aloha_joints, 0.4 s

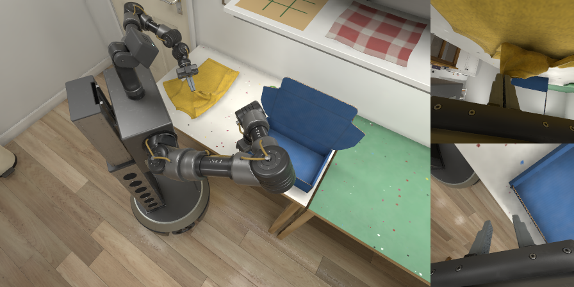R joints 126 42 -116 134 -71 19 80, 401 -270 137, 0 0 -100, 98 17 0, 37. L joints 102 79 -121 137 -28 23 -122, 326 225 88, -3 -85 -53, 100 -4 0, 2. Torso joints 607. Base. Camera 84 -675 1060, 19 47 -86, 92 -39 -1
[1.774, 1.386, -2.105, 2.385, -0.491, 0.397, -2.133, 0.02, 2.201, 0.725, -2.019, 2.342, -1.239, 0.325, 1.392, 0.34, 0.607, 0.000, 0.000, 0.000]

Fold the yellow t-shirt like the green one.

[1.662, 1.440, -2.161, 2.304, -0.404, 0.496, -2.304, 0.00, 2.201, 0.725, -2.019, 2.342, -1.240, 0.325, 1.392, 0.34, 0.607, 0.000, 0.000, 0.000]
